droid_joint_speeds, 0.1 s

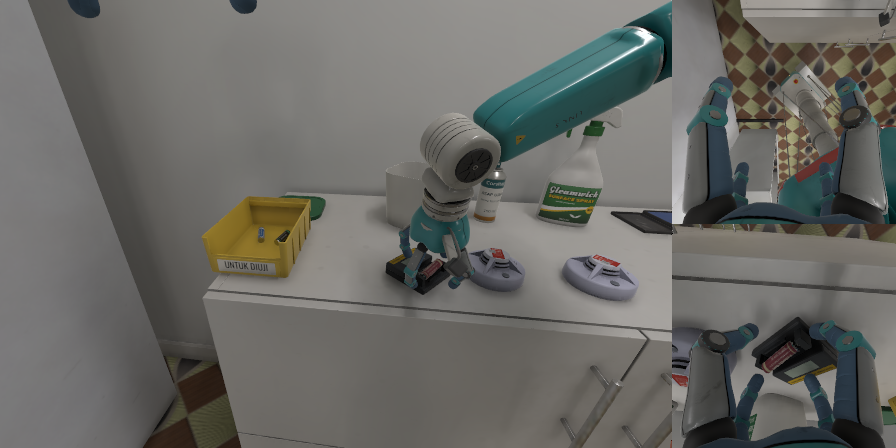R joints 50 80 -81 119 -128 67 -120, 371 -424 35, 18 -23 -96, 98 8 17, 74, tips 0 -44 123, 44 0 123, 0 43 123, -43 0 123. L joints 133 21 -98 86 -44 73 -12, 348 -67 359, 0 0 -100, 0 -100 0, 126, tips 0 73 123, 73 0 123, 0 -73 123, -73 0 123. Torso joints 546. Camera 149 -56 311, 71 -55 -44, -61 -79 0

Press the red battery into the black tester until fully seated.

[0.00, 0.00, 0.00, 0.00, 0.00, 0.00, 0.00, 0.41, 0.000, 0.000, 0.000, 0.000, 0.000, 0.000, 0.000, 0.000, 0.000, 0.000, 0.000, 0.000, 0.00, 0.00, 0.00, 0.00, 0.00, 0.00, 0.00, 0.00, 0.000, 0.000, 0.000, 0.000, 0.000, 0.000, 0.000, 0.000, 0.000, 0.000, 0.000, 0.000, 0.000]
